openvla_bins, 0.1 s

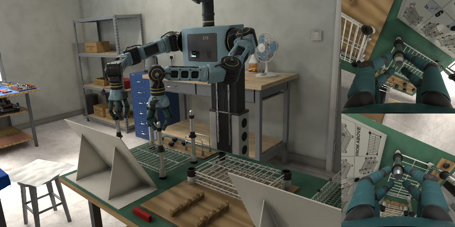R -241 13 1516, 7 96 27, 42 -27 86, 22, tips 18 -19 132, 19 19 132, -19 17 131, -19 -17 131. L -41 51 1330, 7 96 26, -96 0 27, 22, tips 18 20 132, 19 -17 132, -19 -14 131, -19 14 131. Base. Camera 627, -7 -96 -26

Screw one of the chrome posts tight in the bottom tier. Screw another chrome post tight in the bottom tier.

125 129 126 131 170 139 52 128 128 128 128 126 128 128 128 128 128 128 128 131 129 126 131 170 140 9 128 120 124 128 138 121 128 138 121 128 118 121 128 128 128
